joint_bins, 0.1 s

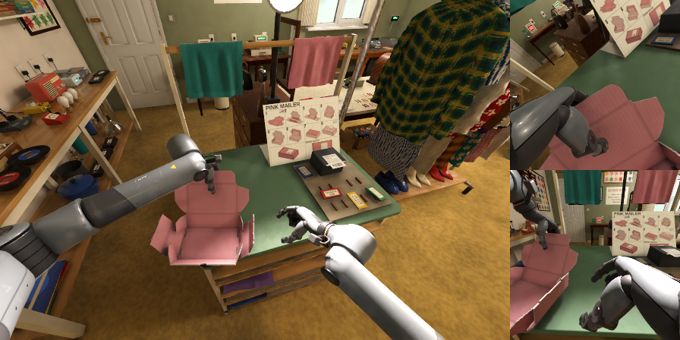R joints -21 40 -23 136 19 -41 55, 440 -131 909, 15 61 -78, 99 -9 12, 40, tips 17 8 123, 27 85 125, 6 44 75, -13 40 66. L joints 51 47 -57 98 52 -69 57, 622 95 934, -22 -12 -97, -97 10 21, 44, tips 17 -16 124, 26 -74 125, 6 -78 124, -16 -80 121. Torso joints 694. Base. Head -6 43. Camera 133 -8 1455, 73 -7 -68, -10 -100 0

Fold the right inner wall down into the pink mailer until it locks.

128 128 128 128 128 128 128 107 128 128 128 128 128 128 128 128 128 128 128 128 127 128 128 128 128 128 128 96 128 128 128 128 129 128 128 129 128 128 129 128 128 128 128 128 128 128
